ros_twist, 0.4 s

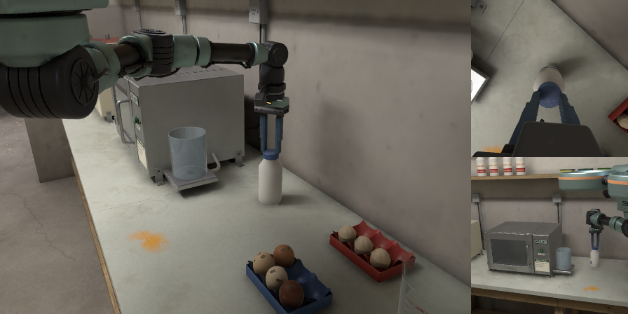R 589 -172 1009, 1 -1 -100, -21 -98 0, 29. Camera -327 -373 1382, 87 29 -39, 30 -95 -2

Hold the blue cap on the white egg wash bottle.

twist: {linear: {x: 0.000, y: 0.000, z: 0.000}, angular: {x: 0.00, y: 0.00, z: -0.11}}
gripper: {position: 0.029}
